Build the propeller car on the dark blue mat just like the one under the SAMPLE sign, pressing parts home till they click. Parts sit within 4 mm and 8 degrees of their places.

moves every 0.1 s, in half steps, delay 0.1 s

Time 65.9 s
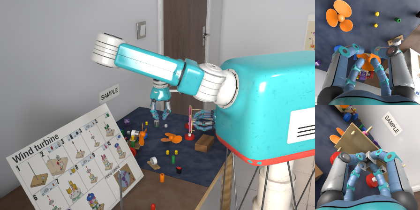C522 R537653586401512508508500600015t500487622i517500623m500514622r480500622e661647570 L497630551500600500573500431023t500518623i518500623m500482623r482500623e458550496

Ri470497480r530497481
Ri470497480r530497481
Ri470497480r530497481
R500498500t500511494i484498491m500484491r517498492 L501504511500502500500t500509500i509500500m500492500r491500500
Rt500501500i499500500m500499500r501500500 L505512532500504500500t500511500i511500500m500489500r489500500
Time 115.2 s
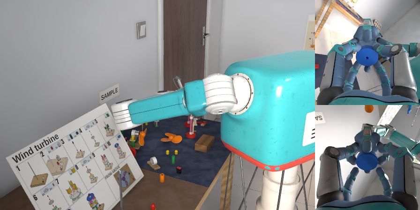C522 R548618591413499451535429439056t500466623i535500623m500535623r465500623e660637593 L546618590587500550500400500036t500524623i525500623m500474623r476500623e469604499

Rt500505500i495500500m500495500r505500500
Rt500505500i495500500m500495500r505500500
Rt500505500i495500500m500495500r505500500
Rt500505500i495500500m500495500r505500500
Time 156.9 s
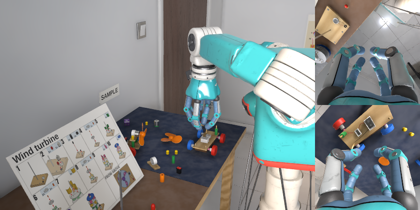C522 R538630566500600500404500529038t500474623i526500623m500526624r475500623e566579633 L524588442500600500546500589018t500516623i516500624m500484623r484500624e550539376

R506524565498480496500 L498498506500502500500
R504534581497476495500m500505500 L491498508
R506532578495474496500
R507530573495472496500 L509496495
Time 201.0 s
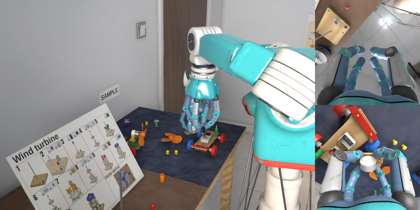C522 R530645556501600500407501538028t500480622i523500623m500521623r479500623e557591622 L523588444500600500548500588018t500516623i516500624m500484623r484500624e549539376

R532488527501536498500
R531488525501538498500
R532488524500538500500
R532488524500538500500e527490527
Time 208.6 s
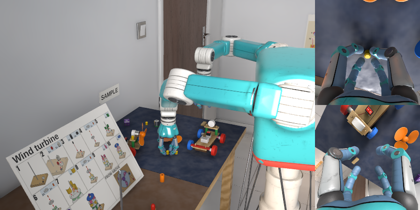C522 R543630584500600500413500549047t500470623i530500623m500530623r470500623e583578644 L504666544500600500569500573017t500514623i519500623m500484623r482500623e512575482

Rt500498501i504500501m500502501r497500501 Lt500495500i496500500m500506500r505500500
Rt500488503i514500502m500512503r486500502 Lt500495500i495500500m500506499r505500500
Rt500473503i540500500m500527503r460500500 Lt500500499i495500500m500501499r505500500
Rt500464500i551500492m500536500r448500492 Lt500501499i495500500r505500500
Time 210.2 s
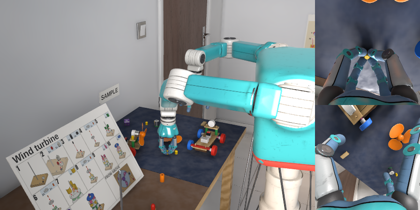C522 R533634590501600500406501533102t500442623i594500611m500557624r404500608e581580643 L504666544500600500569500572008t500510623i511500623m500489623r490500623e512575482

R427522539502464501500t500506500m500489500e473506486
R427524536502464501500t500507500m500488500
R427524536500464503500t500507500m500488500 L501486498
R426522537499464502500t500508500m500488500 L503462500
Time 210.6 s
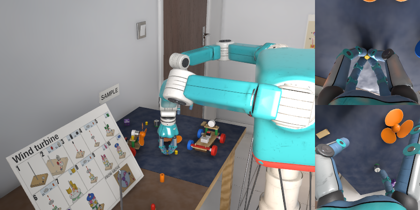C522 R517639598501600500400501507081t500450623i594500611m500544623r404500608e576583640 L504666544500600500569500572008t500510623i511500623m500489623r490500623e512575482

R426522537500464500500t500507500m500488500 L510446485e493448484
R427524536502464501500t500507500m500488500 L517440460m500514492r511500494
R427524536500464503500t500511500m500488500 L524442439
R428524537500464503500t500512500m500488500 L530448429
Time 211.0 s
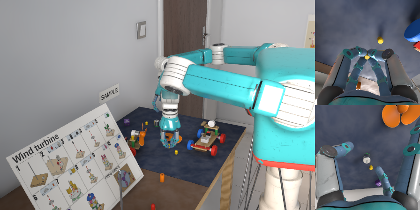C522 R500645606501600500402501480059t500459623i594500610m500531623r404500608e568586634 L507655538499600500569500572007t500510623i511500623m500489623r490500623e510565477

R428522537500464503500t500512500m500489500 L531448424
R430522535502466501500t500513500i502500498m500495500 L531448424
R439518530502470501500t500512500m500496500 L532448426
R454514524502476501500t500502499m500495498r500500501 L532450426
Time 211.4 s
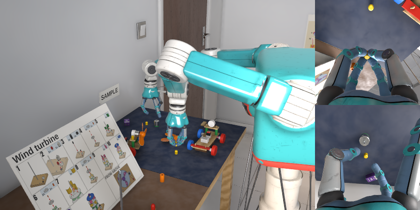C522 R485651614501600499410501456032t500474623i594500611m500520623r404500608e557589623 L513644522499600500569500572007t500510623i511500623m500489623r490500623e508551464

R473506517500486503500t500504498i501500499m500489496r503500503 L531450427498500499500
R489500507502494501500t500502500i503500498m500499500r501500500 L531450427
R499496502502498501500t500506499i502500498m500497499r501500501 L528456435
Rt500508498i499500501m500494497r502500502 L522466448
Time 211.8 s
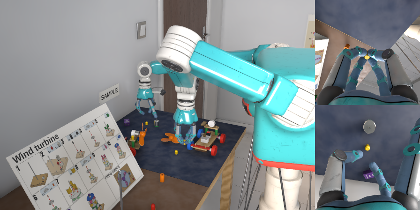C522 R479652617501600500415500447022t500479623i594500610m500514622r406500610e551589614 L519634507499600500569500572007t500510623i511500623m500489623r490500623e508540449

R502498501t500499500i502500498m500503501r498500498 L514478467e508478471
Rt500499501m500505502 L507488488
Rt500498502r497500497 Lt500491495m499514492r510500495
Ri502500498
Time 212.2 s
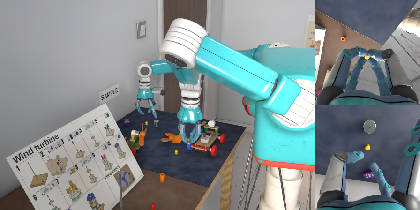C522 R479652617500600500415500447021t500482622i595500610m500516622r406500611e551589614 L521630501500600500569500572007t500510623i511500623m500489623r490500623e510535442

hold
Ri503500497r498500498 L501498498
hold
R503496500
Rr498500498
R503496500 Lm499514492
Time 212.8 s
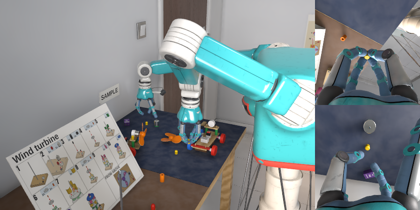C522 R479652617500600500415500448022t500482623i594500610m500518623r407500612e551589615 L521630501500600500569500572007t500510623i511500623m500489623r490500623e510535442

Lm499514492
Rr498500498 Lm499514492
R501500498r496500496 Lm498514492r510500495
R504516498 Lm498514492
R504534498 Lm498514492
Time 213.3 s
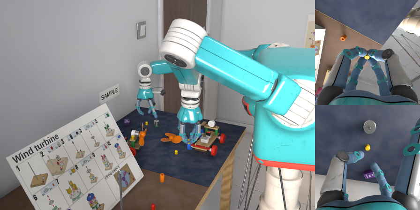C522 R480653617500600500415500448022t500482623i594500610m500518623r408500612e551589615 L521630501500600500569500572007t500510623i511500623m500489623r490500623e510535442

R504542498 Lm498514492
R503542500 Lm498514492
R503536500 Lm498514492
R503530500 Lm498514492
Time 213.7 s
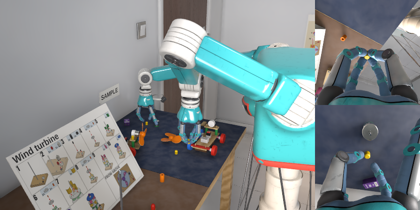C522 R480662616500600500415500447022t500482623i594500610m500518623r408500612e551594612 L521630501500600500569500572007t500510623i511500623m500489623r490500623e510535442

R501516498 Lm498515491
Lm498515491
Lm498514491
Lm498514492
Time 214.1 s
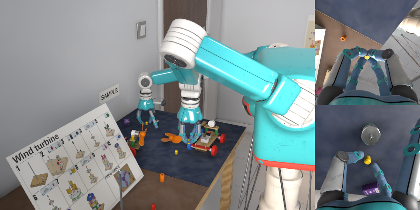C522 R480666616500600500415500447022t500482623i594500610m500518623r408500612e550596611 L521630501500600500569500572007t500510623i511500623m500489623r490500623e510535442

Li488500493m498514492r509500496
Lt499492495i489500494m498513493r508500496e494514492
L504498498t499492496i490500495m498512494r507500497e487526484
Rt500503500i502500498m500498501 L503498500501498498500t499493496i492500496m498511494e484532485
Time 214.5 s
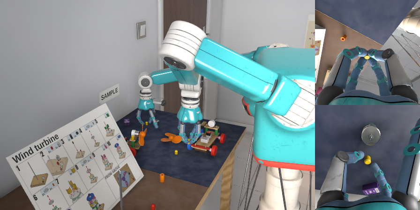C522 R480666616500600500415500448022t500482623i594500610m500518623r408500612e550596611 L521630501500600500569500572007t500510622i511500623m500489623r490500623e510536442

Rt500505500m500496501 L507502511501492498500m498511494e487524503
Rt500505500m500495500 L515508525500484500500m498511494r508500496
Rt500505500m500494500 L524516540499478502500i492500496m498510494
Rt500505500m500494500 L531518551500470500500m498510494
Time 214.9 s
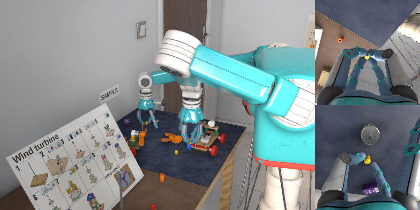C522 R480665616500600500415500447014t500487623i594500611m500514624r408500612e550596610 L523632504500600500563500578008t500510622i511500623m500489623r490500623e507541443

Rt500505500m500494500 L533520558502466501500t500494497m498510495
Rt500502499m500497498 L534522559502464501500i493500497m498510495
Rt500505497i501500499m500492495r497500498 L534524559500464500500m498510495
Rt500506496i498500502m500490494r501500500 L534524559500464500500m498510495
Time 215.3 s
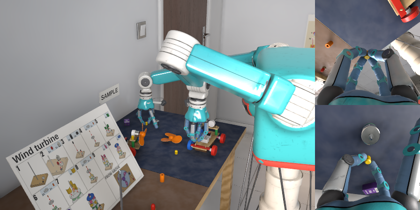C522 R480665616500600500415500447009t500489624i594500611m500512624r408500612e550596611 L530637517500600500541500591008t500510622i512500623m500489623r490500623e508544458

Rt500507496i496500503m500490495r503500502 L534522559502464501500m498510495e523514573
Ri496500503r505500504 L536522560502464501500i492500496m498510495
R503478500i496500503r505500504 L533522558500464500500m498510495
R503454497i495500503r506500504 L531520554500466500500m498510495
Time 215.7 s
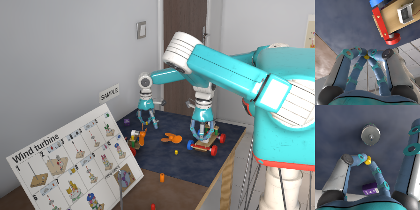C522 R480665616500600500415500448008t500490623i590500614m500511623r410500614e550596611 L537643530500600499515501599008t500510623i512500623m500489623r490500623e513548473

R512438482500494500500e518468541 L526516544502474501500m497510495
R529434462500488500500t500506497i496500503r503500502e531466554 L522512533502480501500m497510495
R546444447500486500500i495500503r504500502e535474555 L513506519500488500500m497510495
R556458438500484500500e536482548 Lm497510495
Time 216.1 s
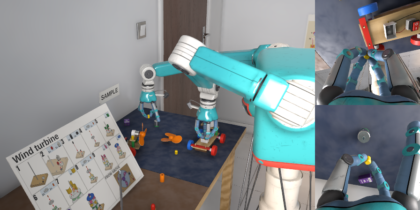C522 R484653611500600500418500443008t500490623i585500617m500511623r416500618e554590619 L542646539500600499497501600008t500510623i512500623m500489623r490500623e517552484

R564476434498482499500i499500500 Lm497510495
R570486436498482499500i499500500r503500501 Lm497510495
R575490437498484499500i498500501 Lm497510495
R575490440500484500500 Lm497510495
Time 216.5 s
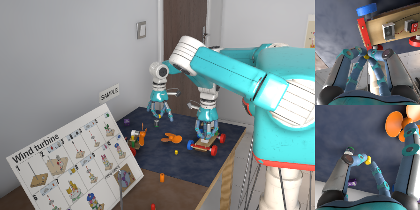C522 R498649598500600500426500433008t500490623i581500619m500511623r420500620e562588628 L542647539500600499496501600008t500510623i512500623m500489623r490500623e518552485

R577488444500482500500 Lm497510495
R580484449498482499500 Lm497510495
R585480456498482499500e523488522 Lm497510495
R586478462498482499500 Lm497510495
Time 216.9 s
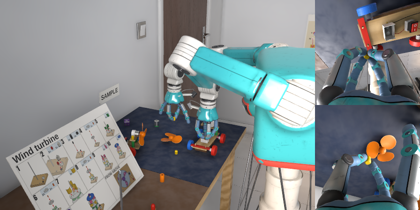C522 R515646586500600500435500424008t500490623i579500620m500511623r421500620e567588633 L542647539500600499496501600008t500510623i512500623m500489623r490500623e518552484

R586476464498482499500 Lm497510495
R588476466501484498500 Lm497510495
R588476471501484498500 Lm497510495
R586476477498484499500 Lm497510495
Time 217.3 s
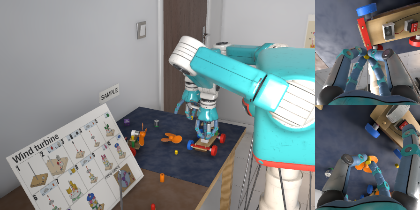C522 R533642578500600500445500416008t500490623i579500620m500511623r421500620e573585638 L542646539500600499496501600008t500510623i512500623m500489623r490500623e518552484

R574480486498486499500 Lm497510495
R556484492500488500500 Lm497510495
R533490494 Lm497510495
Lm497510495
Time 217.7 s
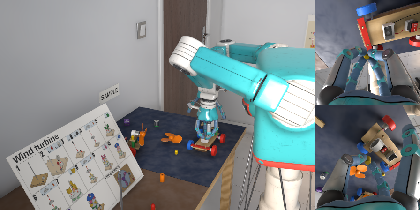C522 R547638576500600500454500411008t500490623i579500620m500511623r421500620e577583641 L542646539500600499496501600008t500510623i512500623m500489623r490500623e518552484

Lm497510495
Lm497510495
Lm497510495
Lm497510495
Lm497510495
Lm497510495
Lm497510495
Lm497510495
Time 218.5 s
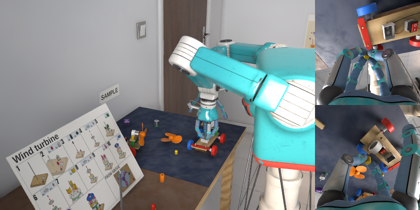C522 R548638575500600500453500412008t500490623i579500620m500511623r421500620e578583641 L542647539500600499496501600008t500510623i512500623m500489623r490500623e518552484

Lm497510495
Lm497510495
R501504498 L502504501m497510495
R500522497501500498500 L503520503503500500500m497510495
R498534499 L503532503m497510495
R500530500 L502528501m497510495
R501522498 L503522500m497510495
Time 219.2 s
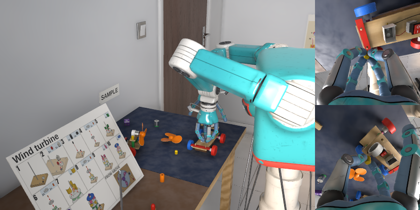C522 R547642575501600500453501412008t500490623i579500620m500511623r421500620e577585640 L543651539500600500496500600008t500510623i512500623m500489623r490500623e518555485

R501518498500500500500 L503518500m497510495
R501514498 L500514500m497510495
Lm497510495
Lm497510495
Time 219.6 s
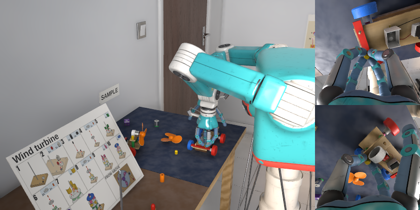C522 R547647575501600500454501411008t500490623i579500620m500511623r421500620e577588640 L543655539500600500496500600008t500510623i512500623m500489623r490500623e518558487

Lm497510495
Lm497510495
Rt500504498m500494497 Lt500497498i495500498m498506497r504500498
Rt500501500m500499500 Lt500499500i499500500m500501500r501500500
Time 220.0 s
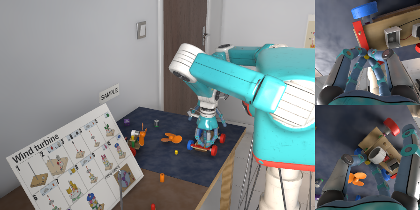C522 R547647575501600500453501411008t500490623i579500620m500511623r421500620e577589640 L543655540500600500496500600008t500510623i512500623m500489623r490500623e518558487

Rt500499500m500501500 Lt500501500i501500500m500499500r499500500
Rt500497500m500502500 Lt500502500i503500500m500497500r497500500
Rt500496499m500503499 L501494498t500504499i504500499m500496499r496500499
R501490498t500496500m500504500 L501484498t500503500
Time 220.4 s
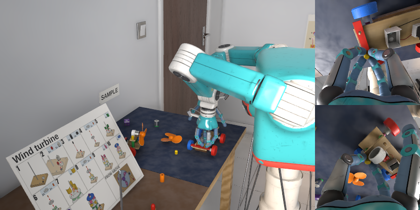C522 R547647575501600500453501411011t500488624i579500620m500513624r421500620e577588640 L543655540500600500496500600012t500512623i513500623m500487623r488500623e518558487

R501484498i506500497r494500497 L501480498i502500500m500498500r496500500
R500482500i511500493m500502500r491500495 L501486498t500502500
R500484500i511500493r490500494 Lt500501500
Ri509500494r490500493 Lt500501500
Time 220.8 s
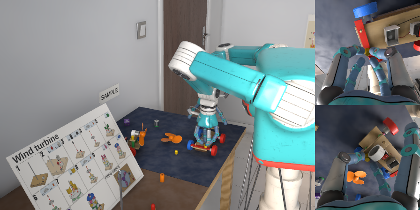C522 R547645575501600500453501412018t500484623i584500618m500516624r417500618e577587640 L543653539500600500496500600018t500515623i516500623m500484623r484500623e517557486

Ri507500494r492500494
Rr494500495
Rr496500497
Rt500506500i504500496m500495500r497500498 Lt500496500i495500500m500504500r505500500
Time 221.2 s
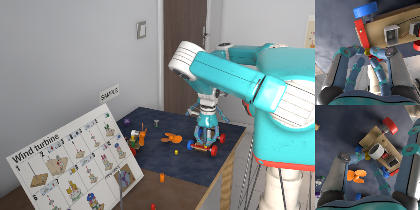C522 R547644575501600500453501412019t500484623i592500612m500516623r407500611e577587640 L543653539500600500496500600019t500516623i516500623m500484623r484500623e517557486

hold
Rt500506500m500494500 Lt500496500i495500500m500504500r505500500
Rt500506500m500494500 Lt500496500i495500500m500505500r505500500
Rt500506500m500494500 Lt500496500i495500500r505500500
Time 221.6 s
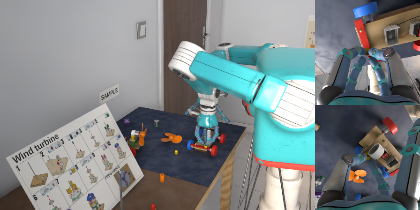C522 R547644575501600500453501412009t500490624i592500612m500512624r404500608e577587640 L543653539500600500496500600012t500512623i512500623m500487623r488500623e517557486

Rt500506499m500494499 Lt500496500i494500500m500505500r506500500
Rt500503499m500495499 Lt500496500i494500499m500505500r506500499
Rt500505497i503500497m500493496 Lt500496500i494500499m500505500r506500499
R501500498t500508495i501500499m500488493r503500502 L501500498t500495500i495500499m500506499r505500499
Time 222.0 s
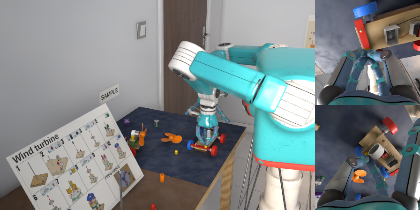C522 R547644575501600500453501412000t500495623i592500612m500507624r404500609e577587640 L543653539500600500496500600004t500508623i508500624m500491624r492500624e517557486

R501508498t500504498i498500502m500494497r506500505 L501508498t500496498i493500497m500506497r507500497
R502516501 L500516500t500494497i490500495m500509495r510500495
R502524501t500503498m500494496r505500504 L500522500t500493495i488500493m500511493r512500493
R500528500t500506497m500489494r504500503 L501524498m500511494
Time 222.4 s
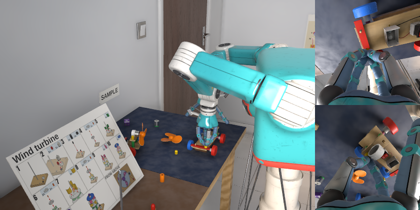C522 R547645575501600501454501411000t500497622i590500614m500506624r408500612e577587640 L543654539500600501496499600002t500507624i507500625m500492624r493500625e517557486

Rt500504498m500490495 L501524498
hold
Rr501500501
hold
L500524500
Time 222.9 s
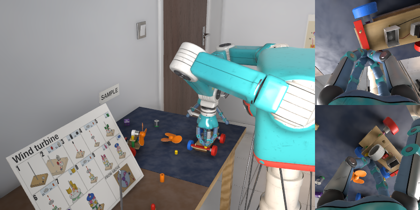C522 R547645575500600501454501411000t500497621i590500614m500507623r412500615e577588640 L543654539499600501496499600001t500507623i507500624m500493624r493500624e518558486

R500528500r498500498 L500526500
R500530500 L500528500
hold
Ri501500499r502500501
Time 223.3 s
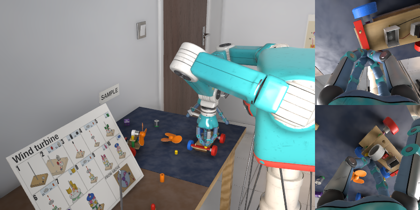C522 R547645575500600501454501411000t500497621i590500614m500507623r411500615e577588640 L543654539499600501496499600001t500507623i507500624m500493624r493500624e518558486

hold
hold
R501522498m500491495 L500522500t500496498i493500497m500506497r507500497
R501516498t500498501i502500498m500497498r497500498 L500514500t500499500i499500500m500501500r501500500
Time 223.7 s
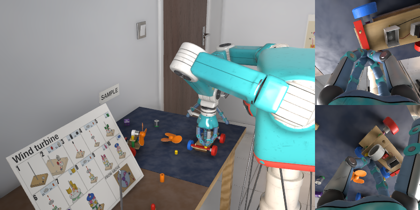C522 R547645575500600501454501411000t500497621i590500613m500507623r413500615e577588640 L543654539499600501496499600001t500507623i507500624m500493624r493500624e518558486

R500508500t500490502i504500496m500506500r493500495 L500508500t500501500i501500500m500499500r499500500
R501502498t500486502i505500496m500510500r492500494 L500504500t500503500i503500500m500497500r497500500
Rt500485502r493500495 L500502500t500504500i504500500m500496500r496500500
R503504503t500487503 Lt500506500i508500500m500493500r492500500
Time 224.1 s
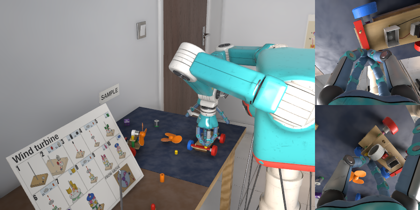C522 R547645575501600501453501411004t500493621i594500610m500510623r407500612e576588640 L543654539500600500496500600004t500508623i508500624m500491624r492500624e517558486

R502508501t500496501 L503504500t500507500i510500500m500491500r490500500
R502508501t500501500 L501508498i508500499m500491499r490500499
R503506500t500502500 Li503500500m500496500r496500500
Lm500499500r499500500
